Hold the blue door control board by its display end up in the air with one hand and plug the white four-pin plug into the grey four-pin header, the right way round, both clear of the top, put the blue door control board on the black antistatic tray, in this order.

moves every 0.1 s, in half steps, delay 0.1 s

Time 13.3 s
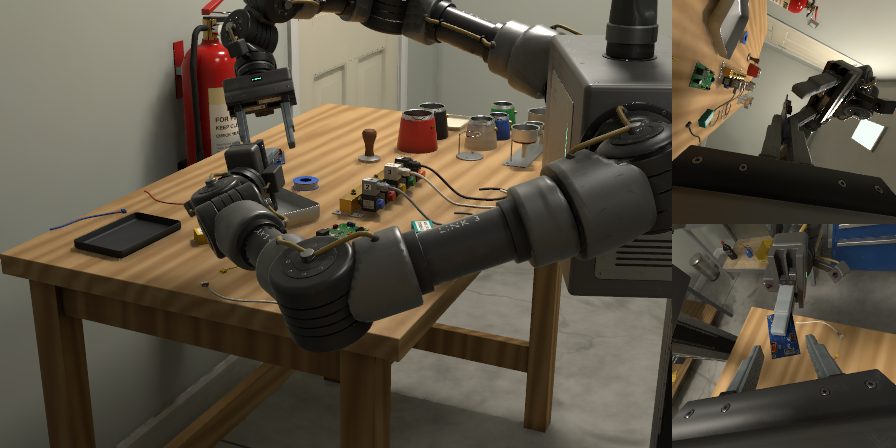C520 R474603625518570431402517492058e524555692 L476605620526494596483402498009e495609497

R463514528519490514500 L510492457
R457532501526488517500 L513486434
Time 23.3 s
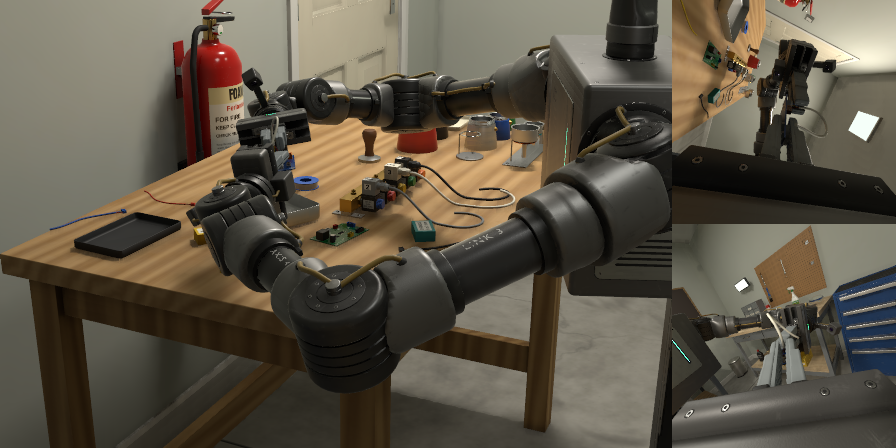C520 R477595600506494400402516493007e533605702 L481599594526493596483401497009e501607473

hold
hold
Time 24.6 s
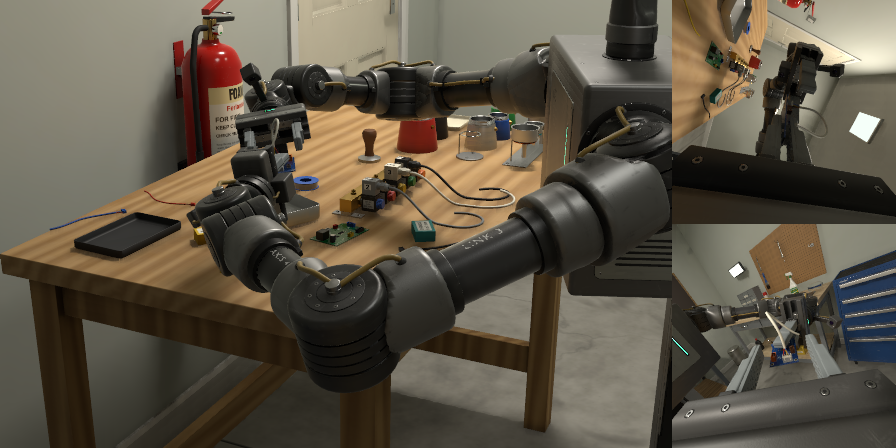C520 R477596599509507401402516493058e530598702 L481600594526494596483401498009e501607473

R505502493537494503500
R503502493537494503500
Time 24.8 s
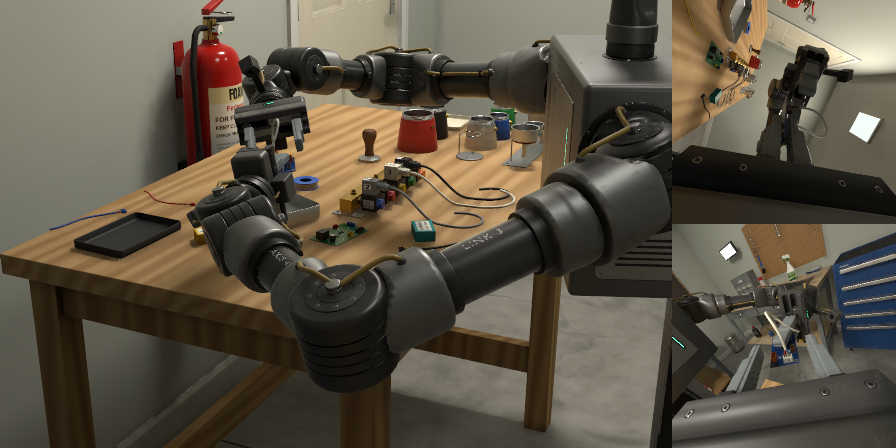C520 R478596598511520402402516493058e528591701 L481600594526494596483401498009e501607473

R503500493537494503500
R503500495537494503500
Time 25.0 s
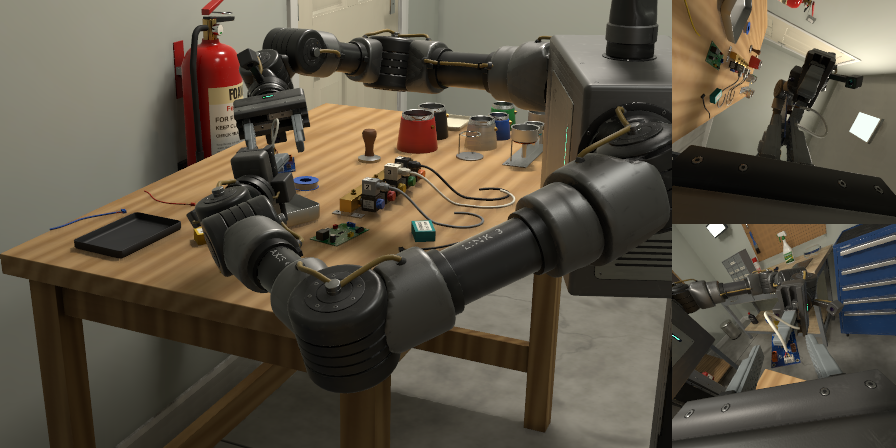C520 R478597597513535407402516493058e524579698 L481600594526494596483401498009e501607473

R503502495537494503500
R503502495538494505500
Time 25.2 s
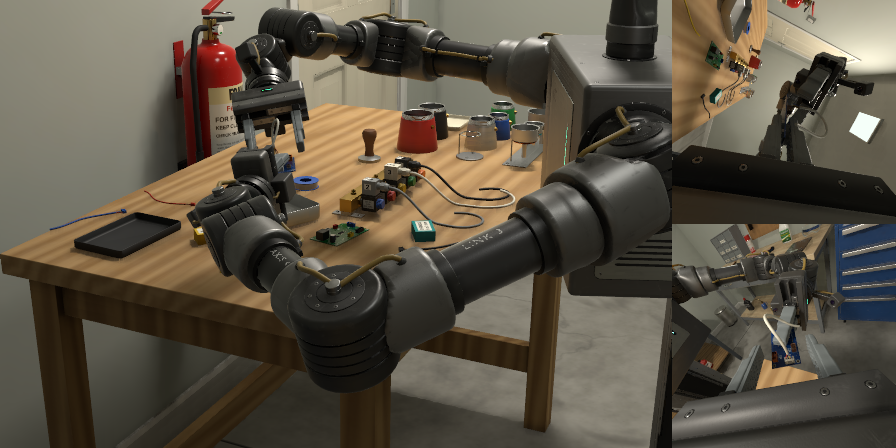C520 R478597597514544411402517493058e523575696 L481600594526494596483401498009e501607473

R504502497536494505500
R504504497531496502500
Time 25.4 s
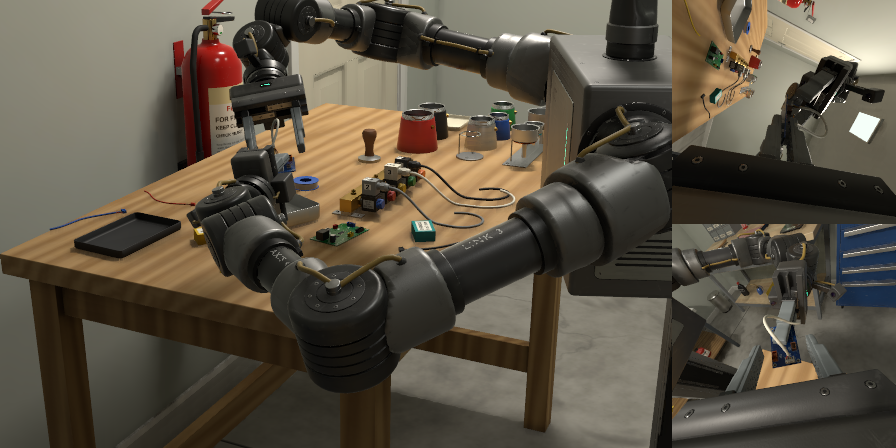C520 R479597596515558420402516493058e520564690 L481600594527494596483401498009e501607473

R504508499523496501500
R504512499515498501500
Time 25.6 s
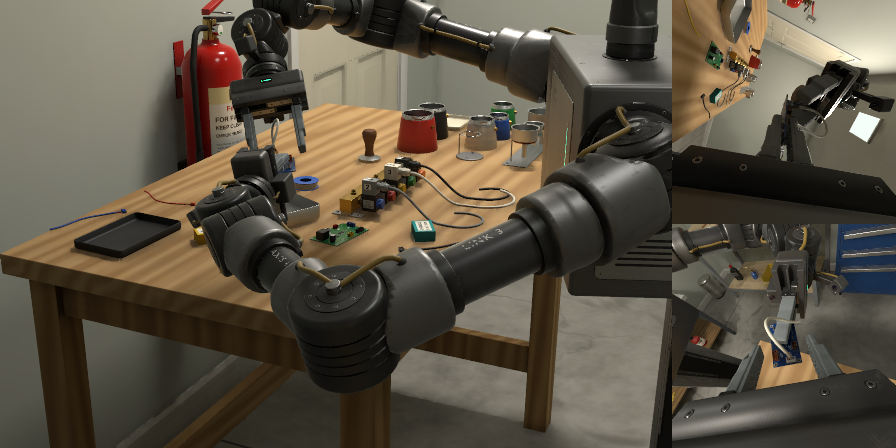C520 R479597596516565425402516493058e519561688 L481600594527494596483401498009e501607473

R502514500
R502510500
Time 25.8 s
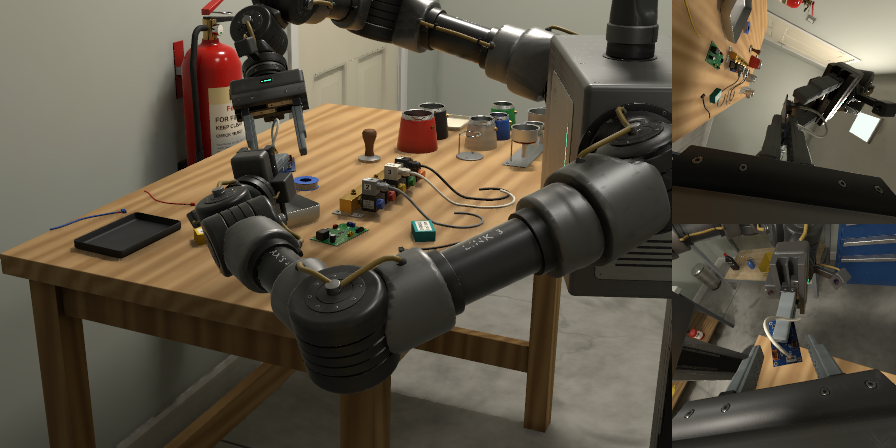C520 R479599596516569429402516493058e518558686 L481600594526494596483401498009e501607473

hold
hold
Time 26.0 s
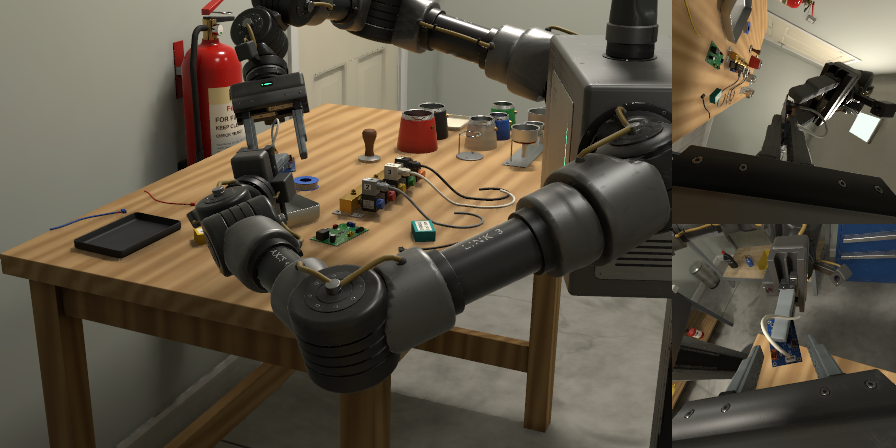C520 R479600596516569430402516493058e518559686 L481600594526494596483401498009e501607473

R502500500500498500460
R500500500500498500460
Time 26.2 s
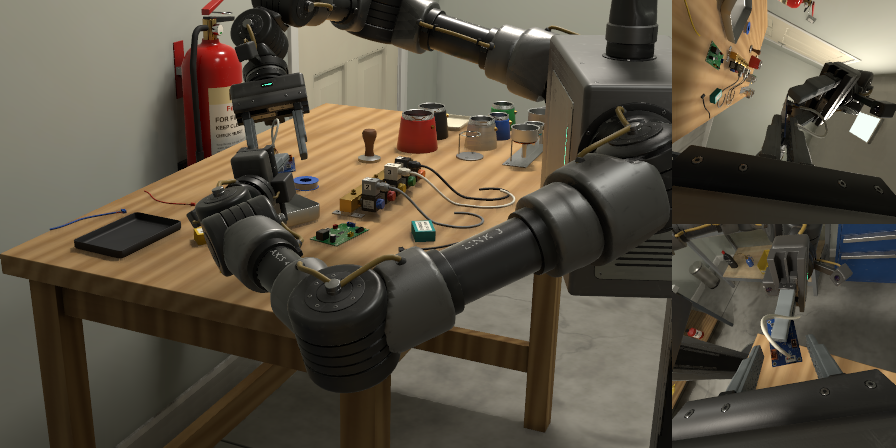C520 R479600596516569430402516493058e518559686 L481600594526494596483401498009e501607473

R500500500500500500460
R500500500500500500460
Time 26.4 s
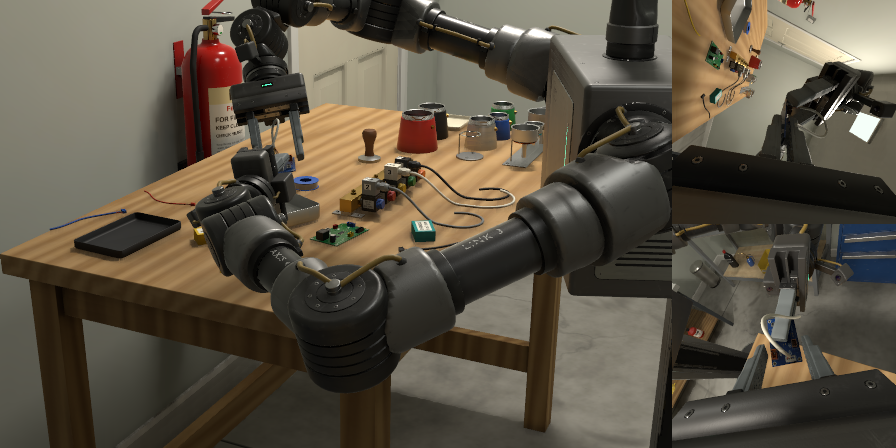C520 R479600596517569430402516492040e518559686 L481600594526494596483401498009e501607473

L502500500500500500523
hold
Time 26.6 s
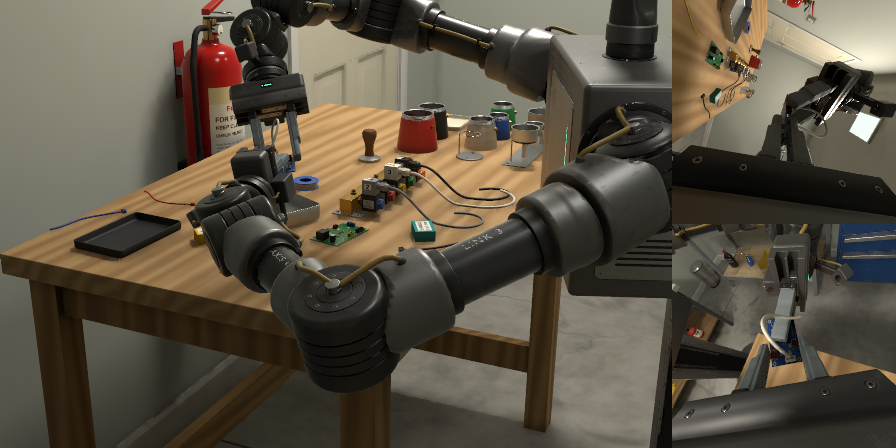C520 R479600596517569430402516492039e518559685 L481600594526494596483401498009e501607473

hold
hold
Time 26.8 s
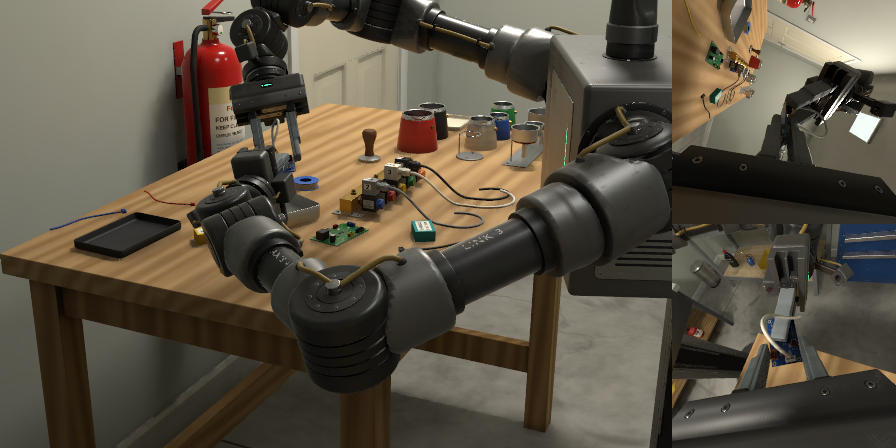C520 R479600596517569430402516492039e518559685 L481600594526494596483401498017e501607473

hold
hold
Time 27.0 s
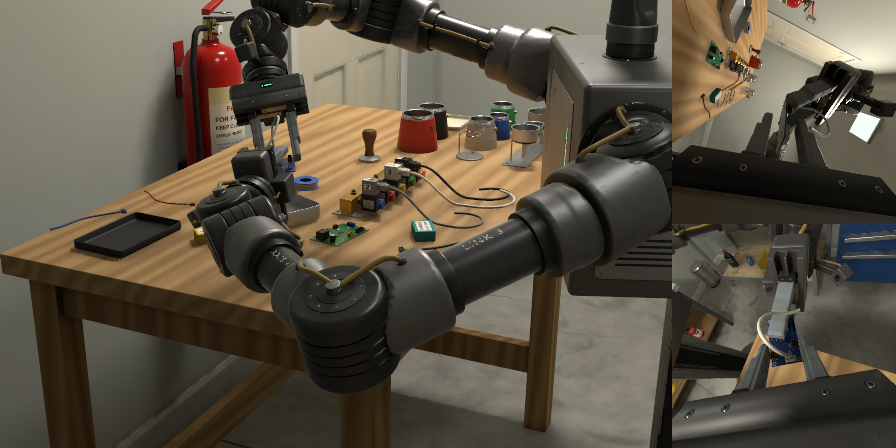C520 R479600596517569430402516492039e518559685 L481600594527494596483401498032e501607473

L500500498
L495500487
L492502469
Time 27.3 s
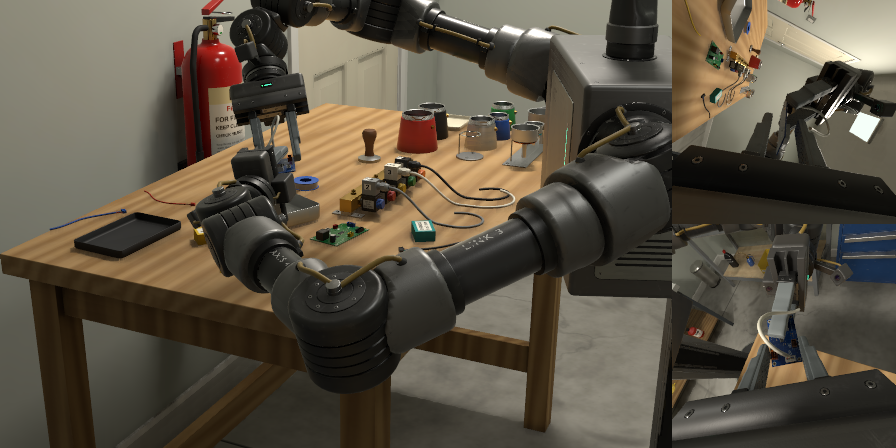C520 R479600596517569430402516492039e518559685 L481600594527494596483401498032e502607472

L485502446
L482504432
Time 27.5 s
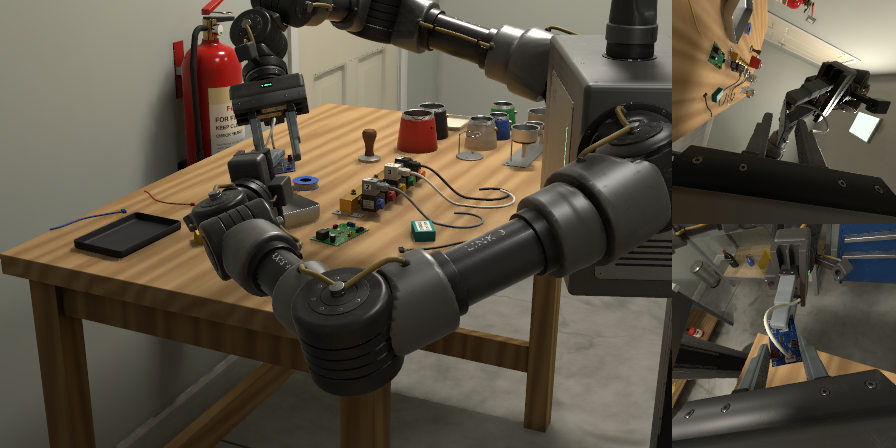C520 R479600596517569430402516492039e518559686 L480600590526494596483401498032e502607470

L484504440
L489504457
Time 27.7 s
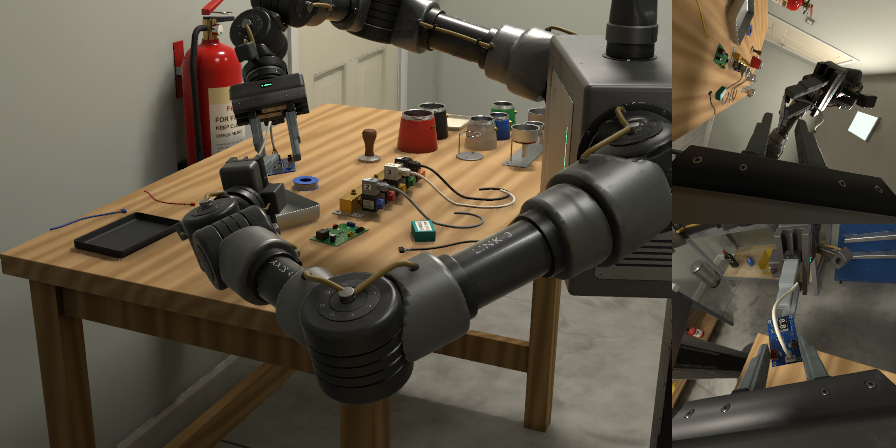C520 R479600596517569430402516492039e518559686 L477601583526494596483401498032e504606466

L496502478
hold
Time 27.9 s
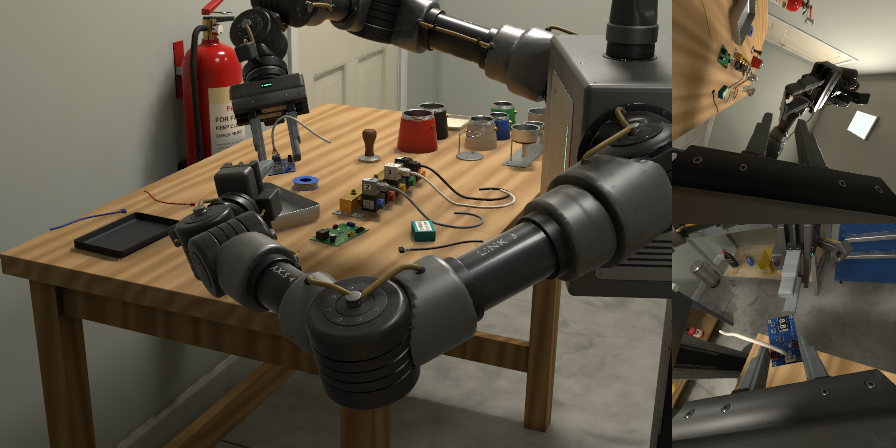C520 R479600596517569430402516492039e518559685 L476601579526494596483401498032e506606463

hold
hold
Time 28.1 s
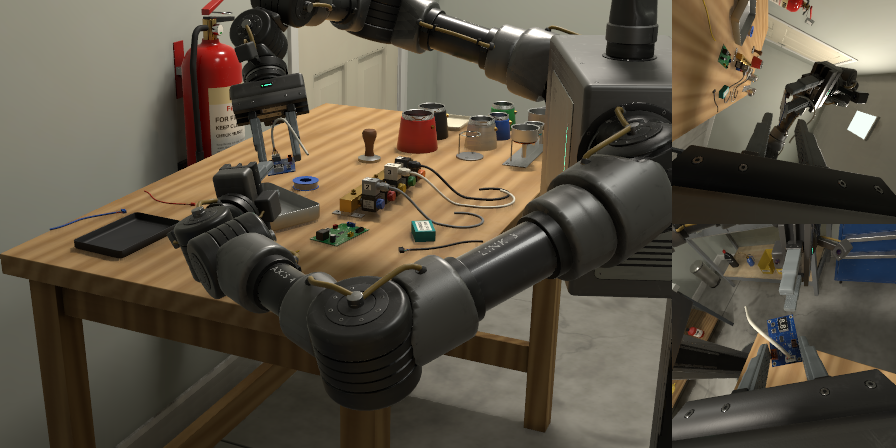C520 R479600596517569430402516492039e518559685 L476601579526494596483401498032e506606462

hold
hold
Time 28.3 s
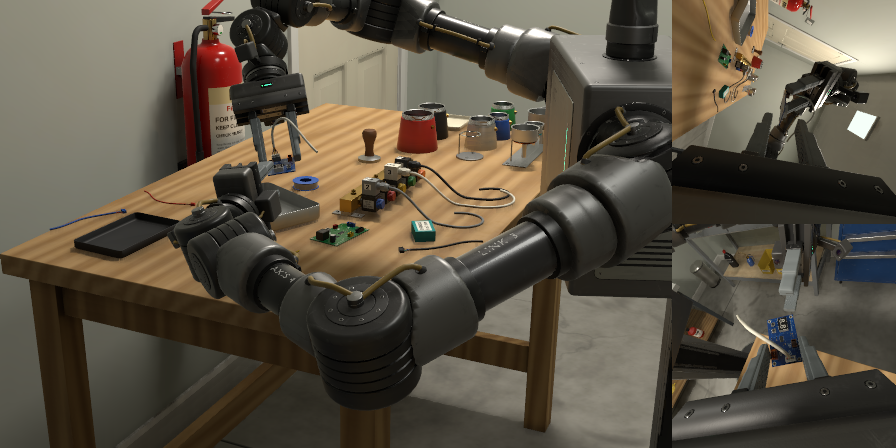C520 R479600596517569430402516492039e518559685 L477601579526494596483401498032e506606462

hold
hold
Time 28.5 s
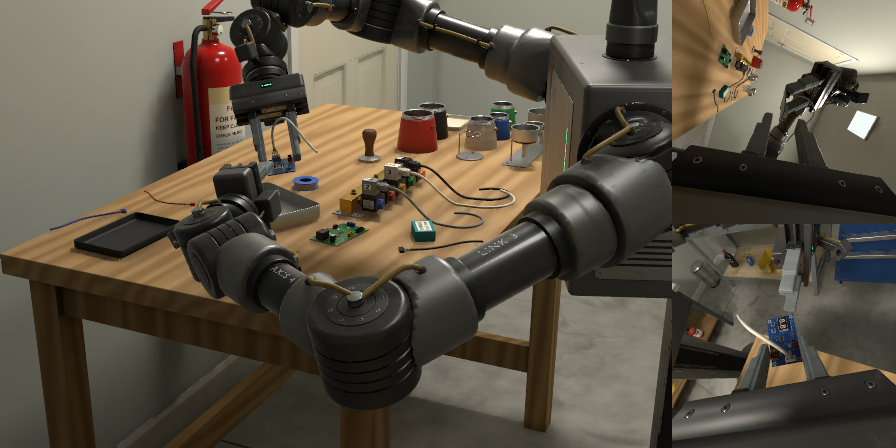C520 R479600596517569430402516492039e518559685 L477601579527494596483401498032e506606462

hold
R492504510502506500500
R480508520502510502500
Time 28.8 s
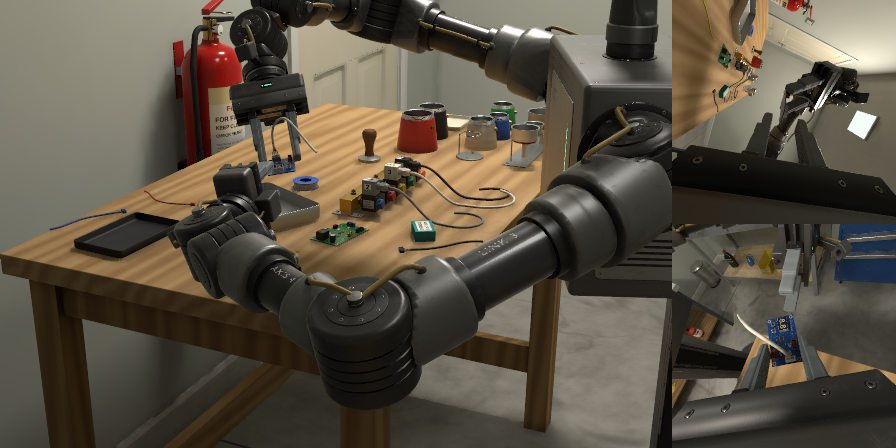C520 R479600596517569430402516493039e518559685 L477601579527494596483401498032e506606462

R462514534504518501500
R448520547509524502500
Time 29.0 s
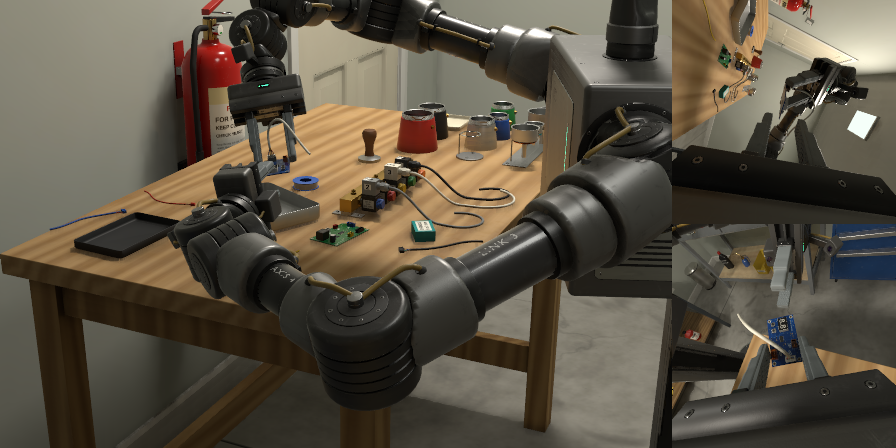C520 R477601599513570430401516497039e519559686 L477601579527494596483401498032e506606462

R438526557511530502500
R430528565511534504500
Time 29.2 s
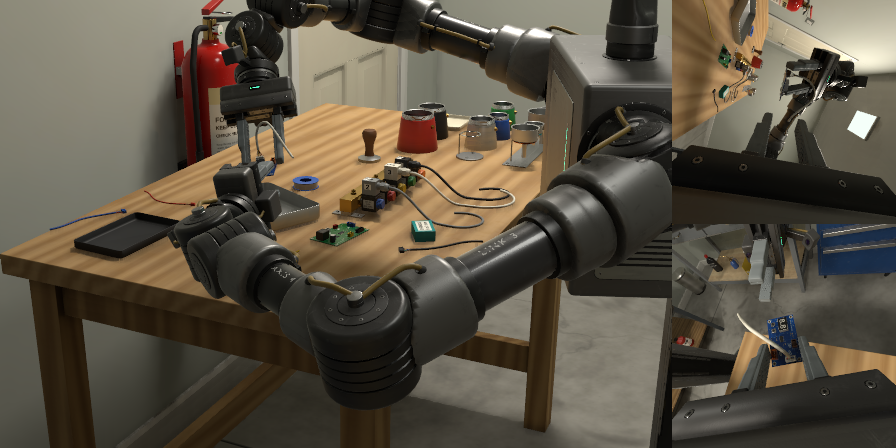C520 R471603604506573431401515507039e519559688 L477601579527494596483401498032e506606462

R428530568509534504500
R428532568509534504500
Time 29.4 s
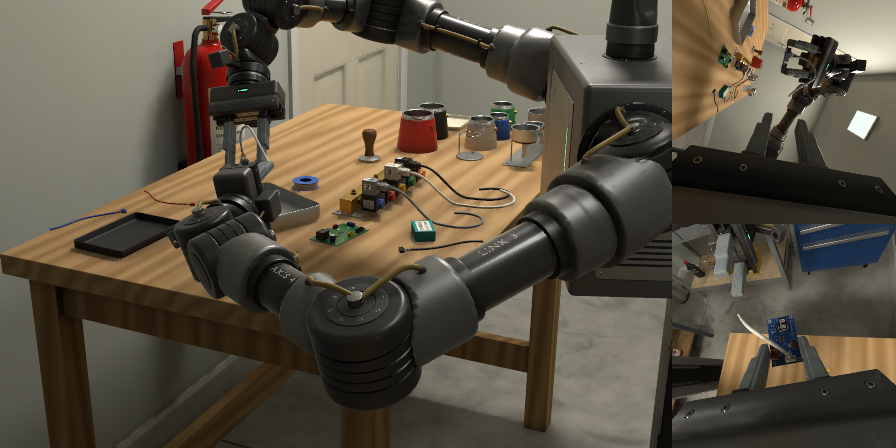C520 R462607612495575434404514523039e520560690 L477601579526494596483401498032e506606462

R428532568507536505500
R430532565507536505500
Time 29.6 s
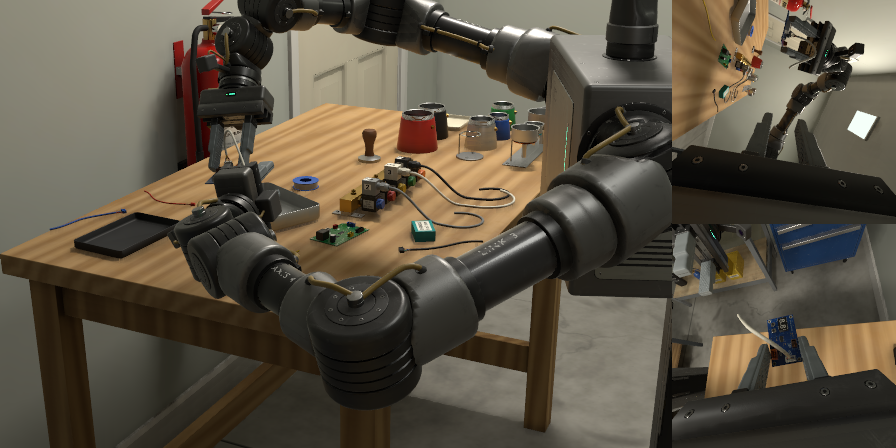C520 R454611619486577438407512535039e521561691 L477601579526494596483401498032e506606462

R430534565505536505500
R430534565505536505500
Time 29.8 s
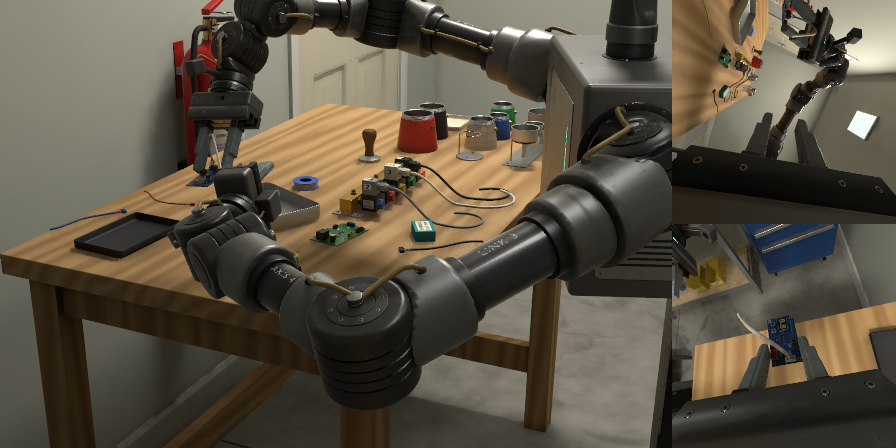C520 R447614626477578441412510547039e521563691 L477601579526494596483401498032e506606462

R430534567503536505500
R430536565502536508500
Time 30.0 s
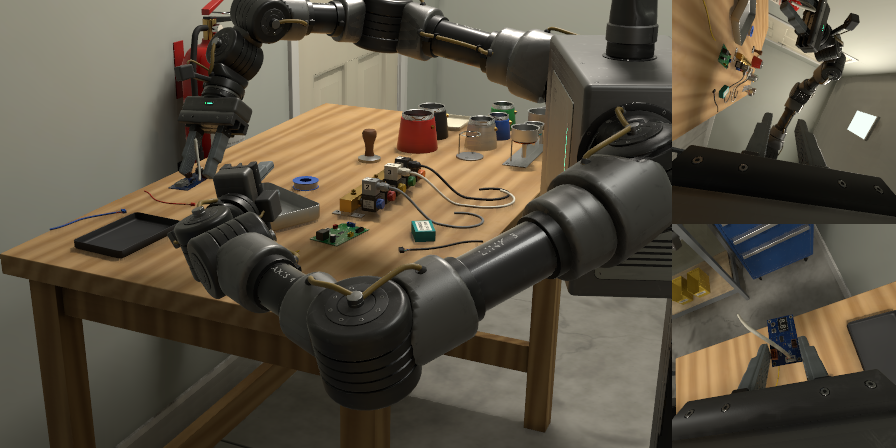C520 R441617632471578445417508555039e521564691 L477601579526494596483401498032e506606462

R432538565502536508500
R430540565502536508500
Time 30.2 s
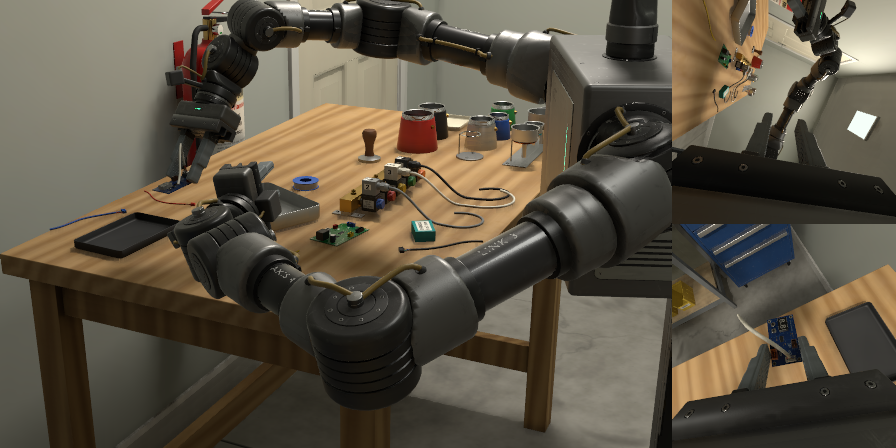C520 R434621639462578449424506565039e520567692 L477601579526494596483401498032e506606462

R431542563500534508500
R433544563498534509500
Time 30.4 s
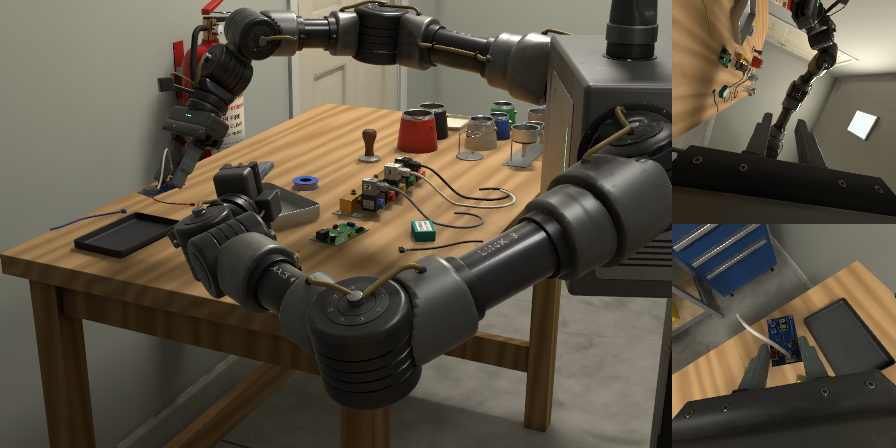C520 R425626647453576456435504576039e519571691 L477601579526494596483401498032e506606462

R435548562498534511500
R440554557498532511500
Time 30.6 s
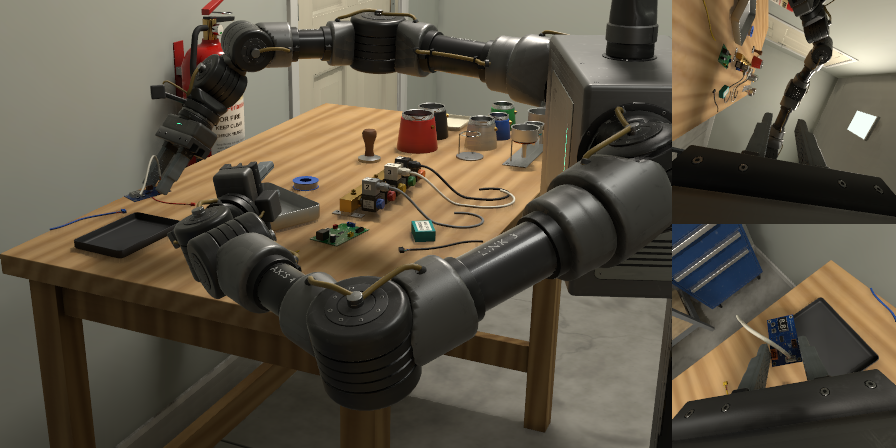C520 R420629652448575460442503581039e519573690 L477601579526494596483401498032e506606462

R449558549498526509500
R457558539497520507500
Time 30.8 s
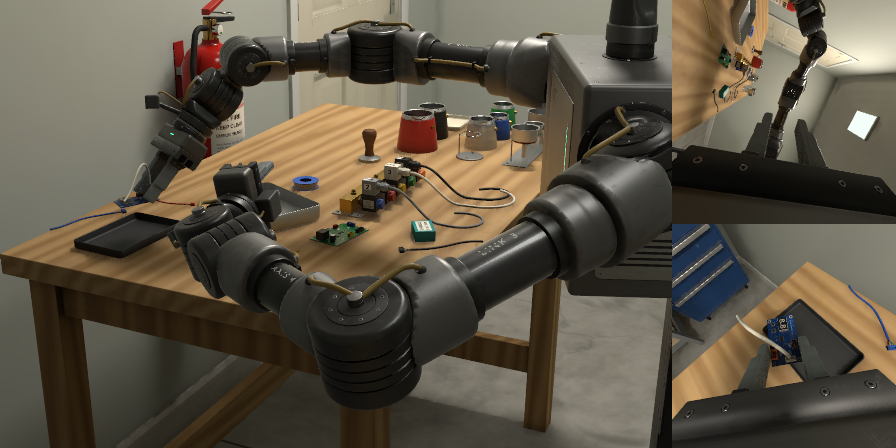C520 R414635658441573465451502587039e518578689 L477601579526494596483401498032e506606462

R470548524
R484534513498504502500
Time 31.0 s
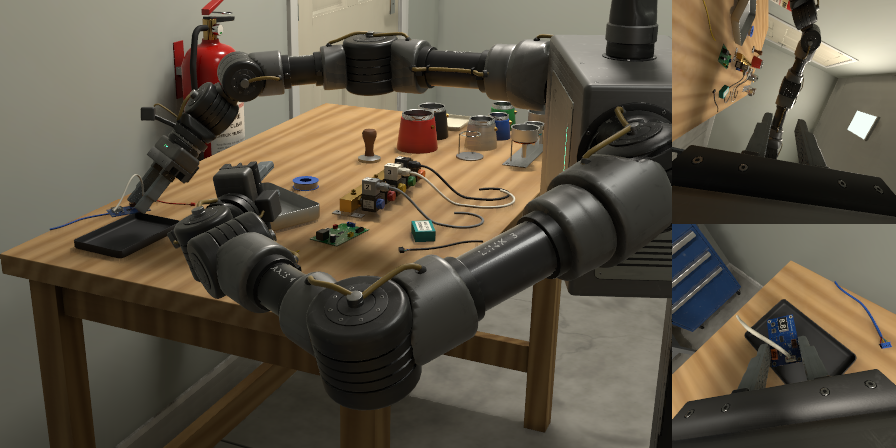C520 R410641662438572468456502590039e516582687 L476601579526494596483401498032e506606462

R493518506500502502500
hold
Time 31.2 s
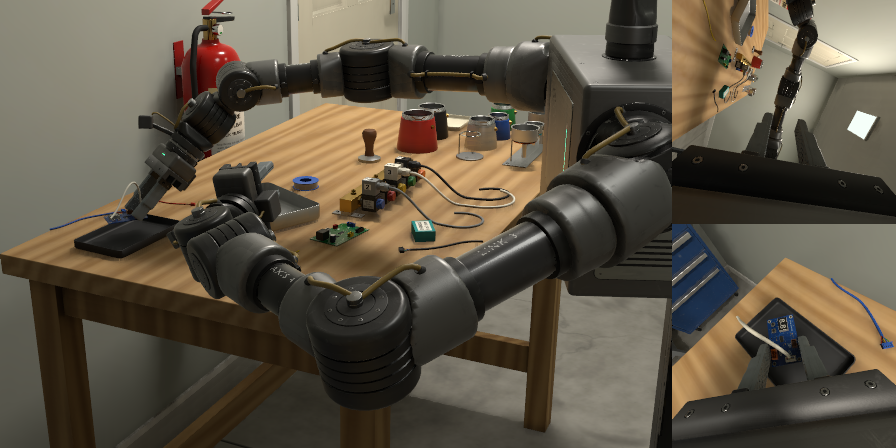C520 R409644663437571468457502590039e515585684 L476601579526494596483401498032e506606462

hold
hold
